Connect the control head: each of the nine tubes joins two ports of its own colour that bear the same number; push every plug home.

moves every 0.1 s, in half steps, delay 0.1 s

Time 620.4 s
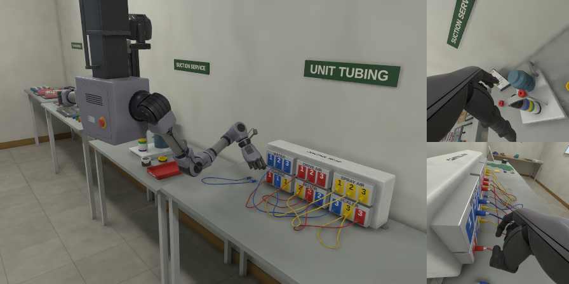C518 R560655626537591519529508405009t516529609i522563610m505544574r489540566l473538559e475637594 L381605755480594529445514418096t515512623i526395624m505394625r484394622l460398603e300578693

R468578563
R478568543500502500500
R488558521
R497536505
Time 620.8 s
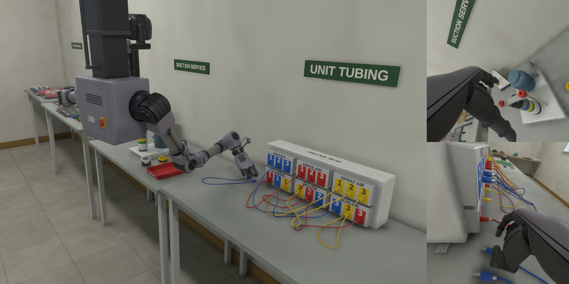C518 R554671639537591517528507404009t516529609i522563610m505544574r489540566l473538559e469635601 L381605756480594529445514418096t515512623i526395624m505394625r484394622l460398603e300578693

R500514500
R501502498502500501500
hold
hold
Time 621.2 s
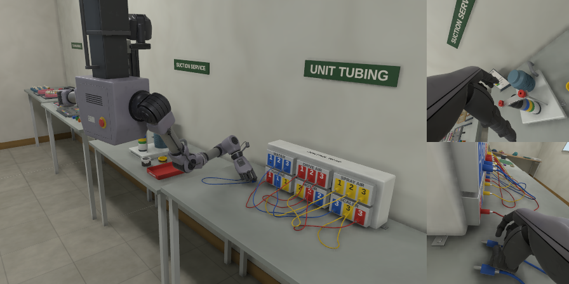C518 R553675639537591518527508404009t516529609i522563610m505544574r489540566l473538559e468636601 L381605755480594529445514418096t515512623i526395624m505394625r484394622l460398603e300578693

hold
R502510501
R503520502
R503526502
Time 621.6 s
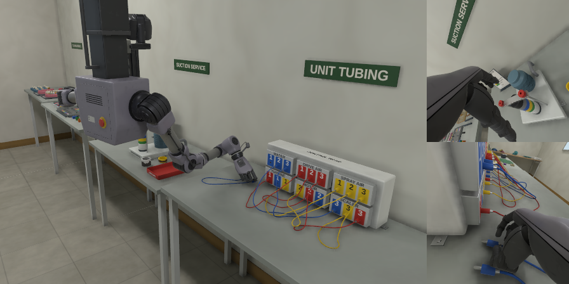C518 R554677639536591518527508404009t516529609i522563610m505544574r489540566l473538559e468636601 L381605755481594529445514418096t515512623i526395624m505394625r484394622l460398603e300578693

R503524502
hold
hold
R499502502
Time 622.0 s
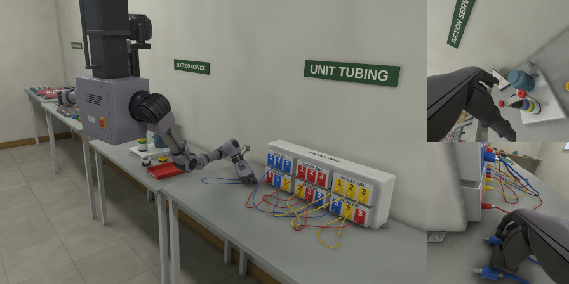C518 R554680640537591518527508404008t516530608i522563610m505544574r489540566l473538559e469635601 L381605755481594529445514418096t515512623i526395624m505394625r484394622l460398603e300578693

Rt500503500i500496500
Rt500504500i500495500
R500502500i500495500
Rt499503500i499495500
Rt500500499i500498499
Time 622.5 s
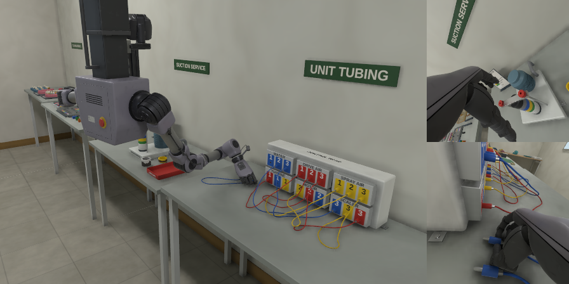C518 R554681640537591518527508404003t516533608i522559610m505544574r489540566l473538559e469635601 L381605756481594529445514418096t515512623i526395624m505394625r484394622l460398603e300578693

Rt500504498i499495497m500500498r500500498l500500499
Rt501508496i499492494m500500497r500500497l500500497
Rt501506498i500495497m500500497
R494488494t501504499i500496499m500500497r500500497
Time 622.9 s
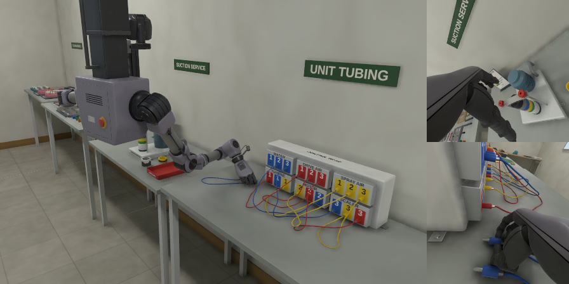C518 R554681640537591518527508404002t516533607i522557609m505544573r489540565l473538558e469635601 L381605755481594529445514418096t515512623i526395624m505394625r484394622l460398603e300578693

R486464486m500500497r500500497l500500498
R486446467502492497500m500500497l500500498
R501442441504480493500t501505499i500495498m500500497r500500497l500500498
R519454421503476492500t501506498i500494497m500500497l500501498
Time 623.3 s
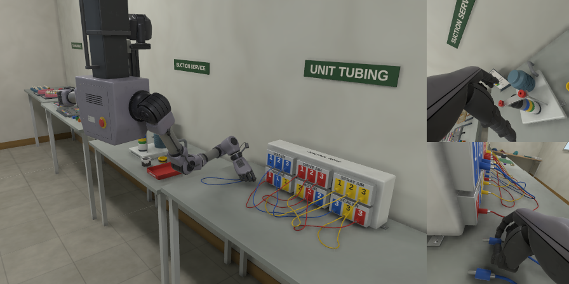C518 R552674637537591519529508405002t515533608i522557610m505544569r489540561l473538555e466638598 L381605756481594529445514418096t515512623i526395624m505394625r484394622l460398603e300578693

R537468419502478494500t501507497i499493496m500500497r500501497l500501498
R550486430502486497500t501506498i499494497m500500497r500501497l500501498
R556502439t502507497i500493496m500500497l500501498
R557514447t502504499i500496498m500501498r500501498
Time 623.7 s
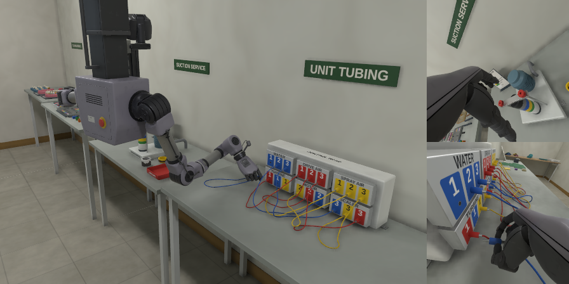C518 R559667622537589527544509410001t515534608i522557610m505544565r488541558l473539553e468644582 L381605755481594529445514418096t515512623i526395624m505394625r484394622l460398603e300578693

R559520455m500501498l500501499
R556522475t501505498i500494497r500502499
R549524495t501507497i500493496
R533520508t501508497i500492496
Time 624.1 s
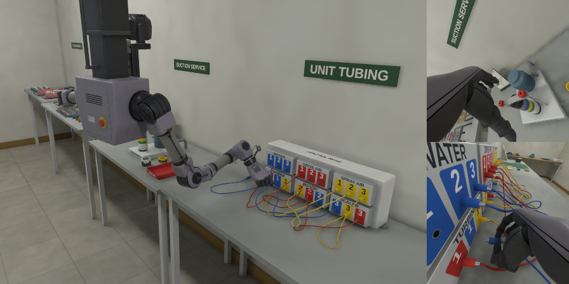C518 R570671612537589527544509411002t516533608i522557610m505545563r488542556l472540551e477643574 L381605755481594529445514418096t515512623i526395624m505394625r484394622l460398603e300578693

R516510508t501509496i499491495
R505504503t501508497i499492496
Rt501505498i499495497
hold
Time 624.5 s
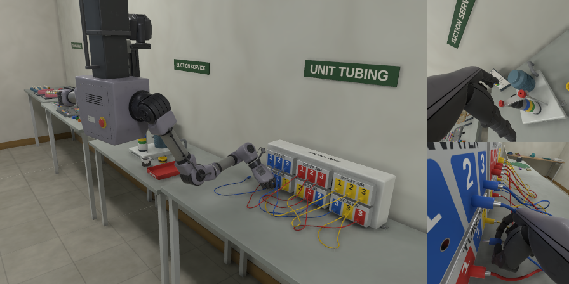C518 R575674614537589527544509411001t514534608i522556609m505545563r488543556l472540551e480641576 L381605755480594529445514418096t515512623i526395624m505394625r484394622l460398603e300578693

hold
R502500501501504498500
R503500502502506497500
R504500505502506497500
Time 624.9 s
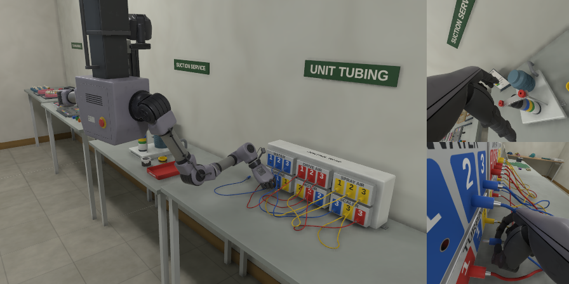C518 R575674614538589527543509410002t514534608i522556610m505545563r488543556l472540551e480641577 L381605755480594529445514418096t515512623i526395624m505394625r484394622l460398603e300578693

R506500506501506498500
R508500506
R510500507500502500500
R507500504
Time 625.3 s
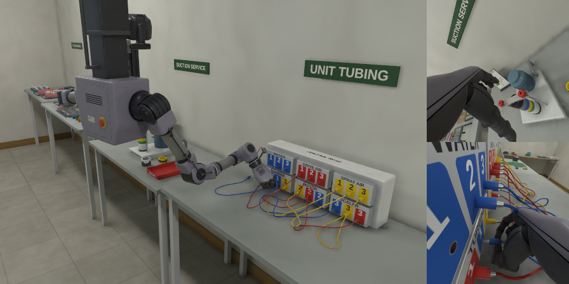C518 R577674615540588526539509409002t514534608i522556610m505545563r488543556l472540551e481640579 L381605756480594529445514418096t515512623i526395624m505394625r484394622l460398603e300578693

R505500503
hold
Rt502506498i500494497
Rt502507498i499493497
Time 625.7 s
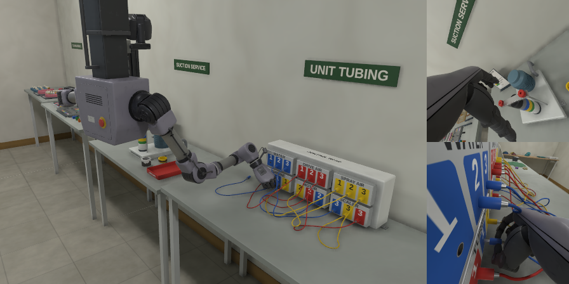C518 R577674615540588526539509408002t514534608i522556609m505545563r488543556l472540551e481639579 L381605755480594529445514418096t515512623i526395624m505394625r484394622l460398603e300578693

Rt502508497i499492496
R502498504t503512495i499489493m500500501r500500501
R506498506505504496500t504521489i498480486m500500502r500499502l500500501
R508496510508510491500t507530480i498473476
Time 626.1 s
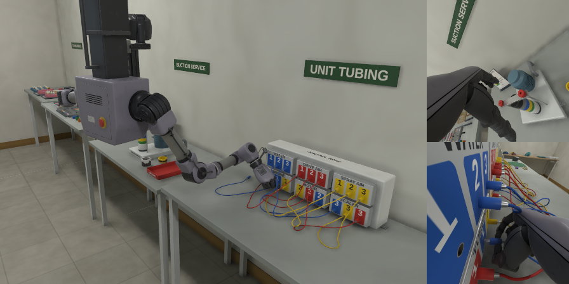C518 R577674615540588526539509408001t514535608i522556609m505545563r488543556l472540551e481639580 L381605755480594529445514418096t515512623i526395624m505394625r484394622l460398603e300578693

R510492517509516489500t508530479i498472475m500500501r500499500
R513488523511518488500m500500499r500500499l500500499
R514486529513516487500t510528480r500501499
R515484534513514487500r500501499
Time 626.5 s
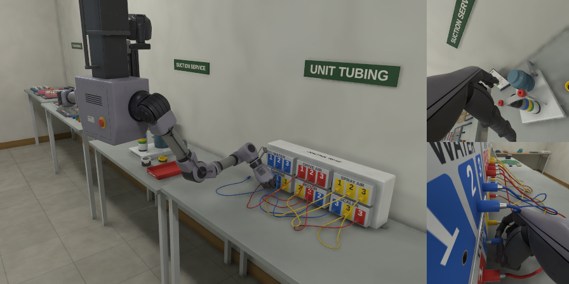C518 R579674616548584526530512405000t510539607i522557609m505545564r488542557l472540552e482639582 L381606755480594529445514418096t515512623i526395624m505394625r484394622l460398603e300578693

R514484533512512489500i497470475
R517482536512508486500
R524482536
R526482537
